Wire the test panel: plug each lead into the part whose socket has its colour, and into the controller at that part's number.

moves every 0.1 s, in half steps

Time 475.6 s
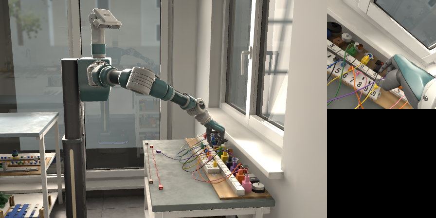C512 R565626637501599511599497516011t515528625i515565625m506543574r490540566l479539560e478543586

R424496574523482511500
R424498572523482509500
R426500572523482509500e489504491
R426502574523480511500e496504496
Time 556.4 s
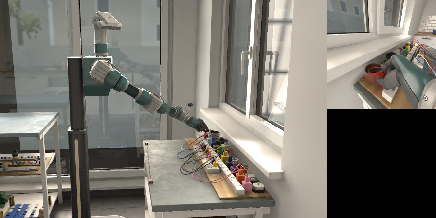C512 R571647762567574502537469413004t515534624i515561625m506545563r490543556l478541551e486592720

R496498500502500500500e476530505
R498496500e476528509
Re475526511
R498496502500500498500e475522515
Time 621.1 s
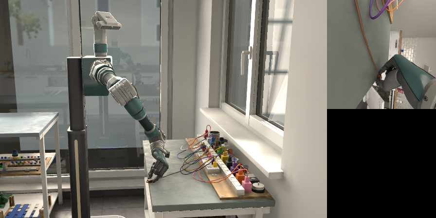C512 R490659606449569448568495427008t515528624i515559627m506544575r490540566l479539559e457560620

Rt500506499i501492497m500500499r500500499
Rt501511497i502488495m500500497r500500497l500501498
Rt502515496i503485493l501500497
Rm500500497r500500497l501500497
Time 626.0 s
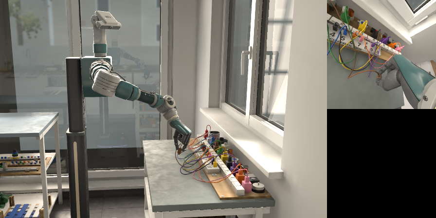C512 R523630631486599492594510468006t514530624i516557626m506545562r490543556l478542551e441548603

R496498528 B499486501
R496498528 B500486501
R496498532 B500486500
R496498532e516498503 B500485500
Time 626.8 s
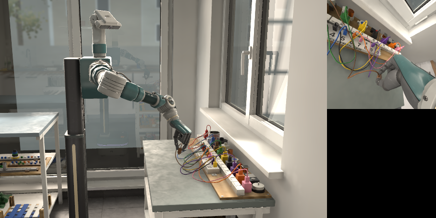C512 R524630631486599492594510468006t515530624i516557626m506545562r490543556l478542551e450548592

R494498536 B500482500
R494500534 B499482500
R494500536 B499483500
R494498536 B500483500
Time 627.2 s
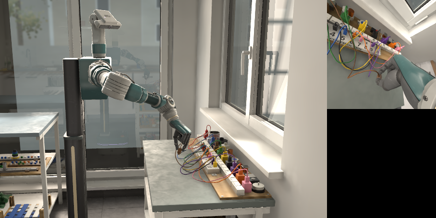C512 R523630631486599492594511468006t515530624i516557626m506545562r490543556l478542551e455549586

R494498536 B500483500
R494498536 B500482501
R494498536 B500483501
R494498534 B500483500
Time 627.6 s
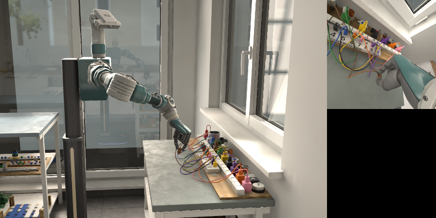C512 R524630631486599492594511468006t515530624i516557626m506545562r490543556l478542551e461550581

R494498534 B500483500
R494498534 B500483500
R494500534 B499483500
R494500532e523498513 B499484500
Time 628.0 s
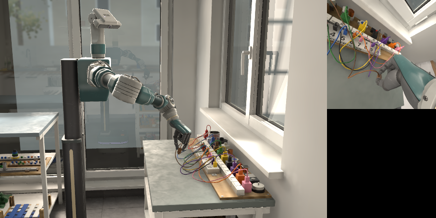C512 R524630631486599492594511468006t515530624i516557626m506545562r490543556l478542551e466551576

R494498532 B500485500
R496498532 B500485500
R496498532t503511497 B500485500
R494498528 B500486501
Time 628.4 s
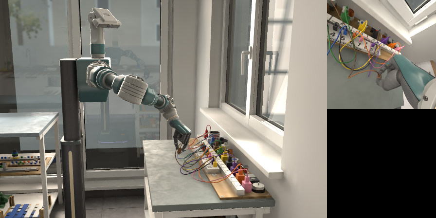C512 R524630631486599492594511468006t515530624i516557626m506545562r490543556l478542551e472551573

R493498524 B500487500
R495500526 B500488500
R495498526 B500488500
R495498524 B500489500
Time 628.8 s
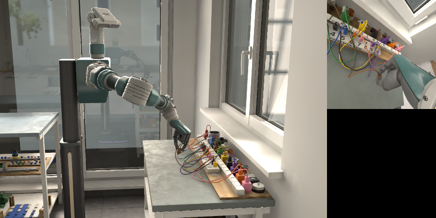C512 R524630631486599492594511468006t516530624i516557626m506545562r490543556l478542551e477552571

R497498520 B500490500
R497500518 B500491500
R495498518 B499492500
R495498516 B499492500
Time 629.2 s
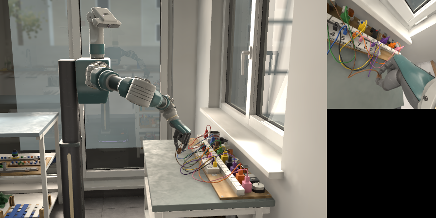C512 R524630631486599492594511468006t516530624i516557626m506545562r490543556l478542551e480553569

R495498514 B500493500
R497500512 B500494500
R499500510e506498506 B500496500
R497500510e506494504 B500497500
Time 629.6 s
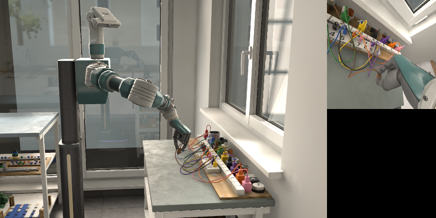C512 R524630631486599492594511468006t516530624i516557626m506545562r490543556l478542551e482553568

R496498508 B500498500
B500498500
hold
hold
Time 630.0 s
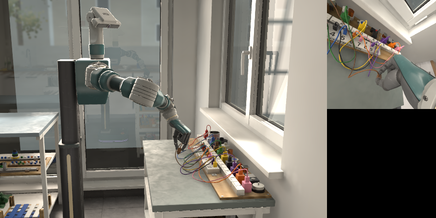C512 R524630631486599492594511468006t516530624i516557626m506545562r490543556l478542551e483553568

hold
hold
R519496511506496498500
R539494522514490493500
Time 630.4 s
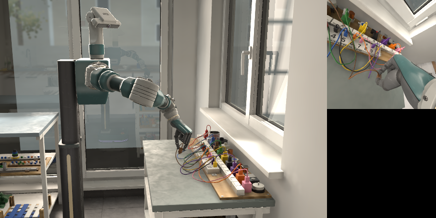C512 R527629632487599495595511470006t516530624i516557626m506545562r490543556l478542551e483553568

R556492527522486491500
R562492527525482489500t501512497i501488496
R563492525529480486500
R561494521529482486500t501514496i502486495e487502491
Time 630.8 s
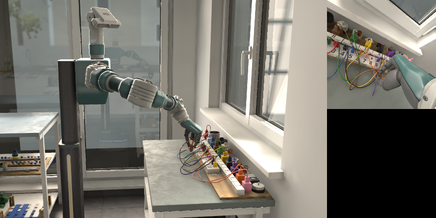C512 R540628638495599512599507485006t516530624i516557626m506545562r490543556l478542551e481553567

R561496519529482486500t502516495i503484494e492502494
R563496521529480486500t502518494i503482493e496506498
R565500520529480488500t502520493i503480492e502506502
R569504520527482488500t502522492i504478491
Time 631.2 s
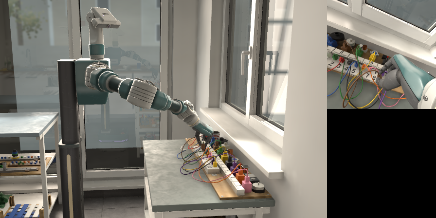C512 R553628642500595530600501498005t516531624i516557626m506545562r490543556l478542551e481554566

R575508520523486489500
R573520520520488491500
R557540517
R535558510
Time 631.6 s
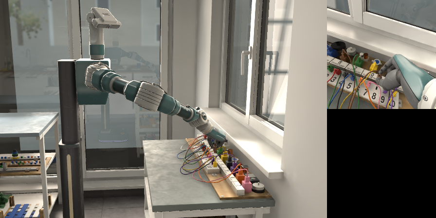C512 R569635646502591542600495506005t516531624i516557626m506545562r490543556l478542551e487557573

R512558505
R498546502t502518494i503481492e505526514
R486526501t501516495i504480492e496518502
R480508501t500510498i502486496e490510493
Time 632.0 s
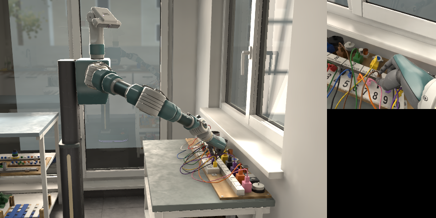C512 R569643646502591542600495506005t516531624i516557626m506545562r490543556l478542551e489563576

R478500499e489502489
R478498499500500498500
R478500501t502512497i502486495
R478500501
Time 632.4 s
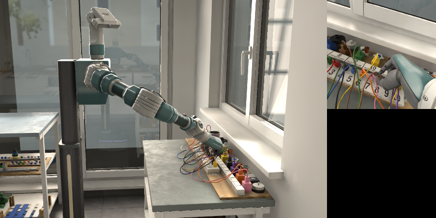C512 R564643646503591542600494506006t514529625i516556626m506545562r490543556l478542551e486564573

R490496503
R498498502
R502498502
hold
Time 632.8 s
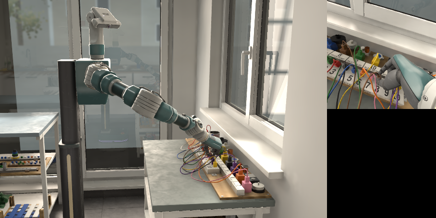C512 R564643645503591542600494506006t514529625i516556626m506545562r490543556l478542551e485564573

hold
hold
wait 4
R498502500510502501500
R498506498518504503500
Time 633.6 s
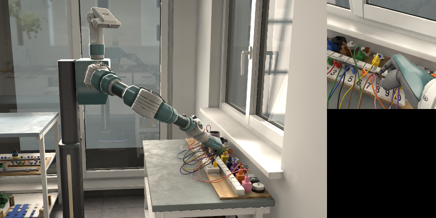C512 R564643645503589546600494505006t514529625i516556626m506545562r490543556l478542551e485564573

R498508494518504503500
R498508496516502501500
R498506500
R498504502
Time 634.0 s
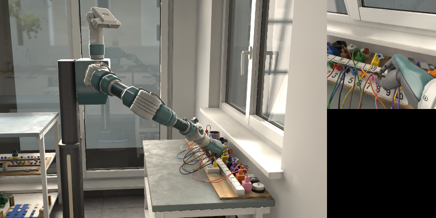C512 R565644645503584554600495503006t514529625i516556626m506545562r490543556l478542551e484566572

Rt502516496i503483494
Rt502518495i503481493
Rt502521494i503479492
Rt503523493i502477490
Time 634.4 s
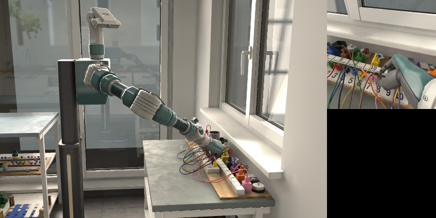C512 R565644645503584554600495503006t514530625i516555626m506545562r490543556l478542551e484566572

Rt503525492i504475489
R496500502t503523493i504477491
R496496502t503520494i504479492
R494494502500498500500t503519494i503480492
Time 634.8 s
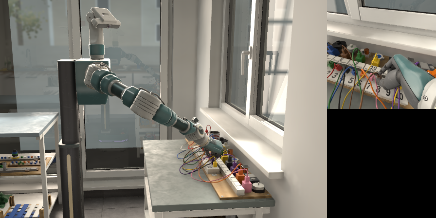C512 R565644645502584554600495503006t514530625i516556627m506545562r490543556l478542551e484565572

R494494502500494500500t503515496i503483494
R494496502500496500500t502511498i502488497
R496498504500504500500t502510498i502489497m500499502r500500501l501499501
R494502502500506500500m500499503r500499502l501499502
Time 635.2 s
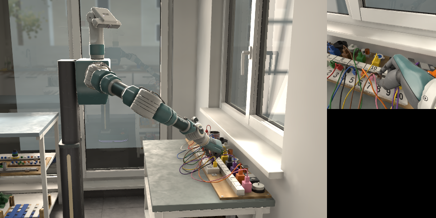C512 R564643645502584554600495504006t514529625i516556627m506545563r490543556l478541551e484564572

R496502502
R498504502m500500502r500499502
R498506502l500500501
R496504502m500500501
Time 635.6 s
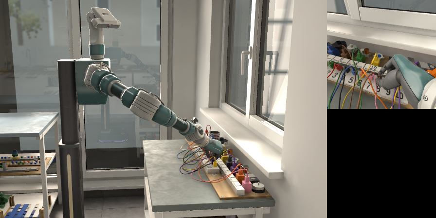C512 R564644645503584554600495503006t514529625i516556627m506544566r490542558l479541553e484566572

Rt501512497i501488496
Rt502513497i502487496
Rt502514496i502486495m500500499r499501499l500500499
Rt502515496i503485495m500500498r499501498
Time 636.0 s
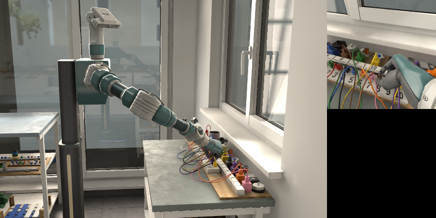C512 R564644645503584554600495503006t514529625i516555627m506544566r490542558l478541553e483566572

R496502504494500500500t502521494i503480492
R498500502480500499500t503528490i505472487
R498500502470500498500t504529489i502471486m500500499l500501499
R498500500468500496500t507528490i499473487
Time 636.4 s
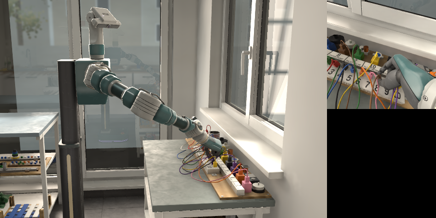C512 R564644645503590544600495504003t507531624i519554626m506544564r490543557l478541552e484566573

R498502498466500496500m500501499
R498504498464502496500
R500504500464502498500
R498504498466500498500
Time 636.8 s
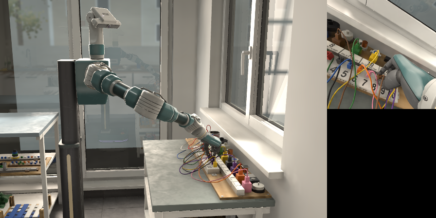C512 R564645644505598521600494505005t508530625i516554626m506545563r489543557l478542551e487566576

R498504502472500498500
R496504502484500499500
R496502502
R498502500e504494504
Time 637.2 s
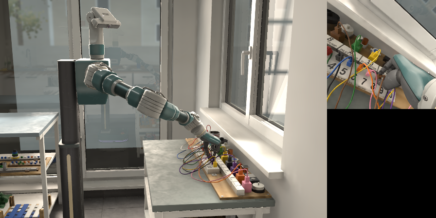C512 R564645644506599508600494506005t511529625i516554626m506545563r489543557l478542551e490566579

hold
hold
hold
hold
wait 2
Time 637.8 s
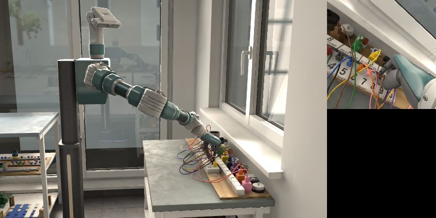C512 R564645644506600508600494506005t511530625i516554626m506545563r489543557l478542551e490565579

hold
R498502500500508498500
R500502502500516498500t506528490i505473488r500501499
R500504502500514498500t506527491i505474489
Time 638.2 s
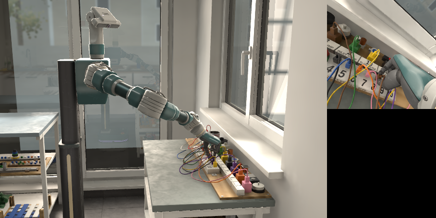C512 R564645644507599508600493499005t510530625i516554626m506545563r490543556l478542551e490566580

R498504502498508500500i505475489
R498506500498498500500t507526492
R498506500500492500500
R498506498500502500500
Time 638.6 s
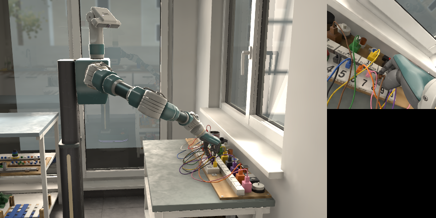C512 R564645644507599508600493500006t511529625i516554626m506545563r490543556l478542551e490567580

R498506500500512500500t506525492i504476490
R498508502500506498500
R498508500500496498500i504477490
hold
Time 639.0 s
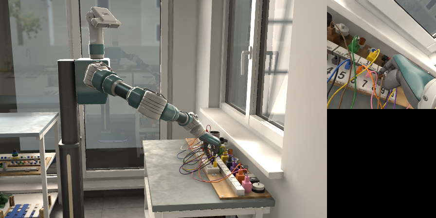C512 R564645644508599508600492497006t511529625i517554626m506545563r490543556l478542551e490568580

R496508500
hold
hold
hold
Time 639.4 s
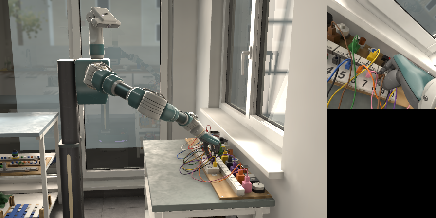C512 R564646644508599508600492497006t511529625i517554626m506545563r490543556l478542551e490568580

hold
hold
R496508498500508502500t506529490i504473488
R496508498500516502500t508539483i507463479
R496508500500520500500t508541481i507461477
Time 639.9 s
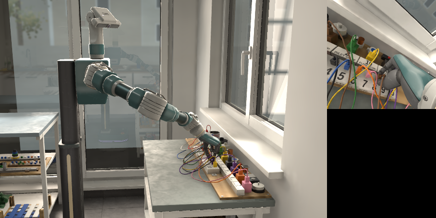C512 R564646644508599507599493492005t510529625i517554626m506545563r490543556l478542551e491568581

R496508500498518500500
R496510500498506500500i508461477
R496512500500496500500
R496516498500492500500
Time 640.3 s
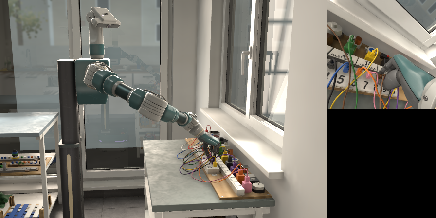C512 R564646644509599506599492486004t509530625i517554626m506545563r490543556l478542551e491570582

R496520498500494500500
R496522498e502500502
R496526498498502502500e504502506
Re500510504
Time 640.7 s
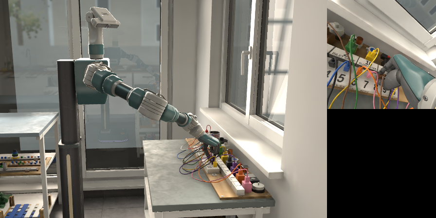C512 R564647644509599507599491489004t509530625i516554626m506545563r490543556l478542551e492569582

hold
hold
hold
R494522498
hold
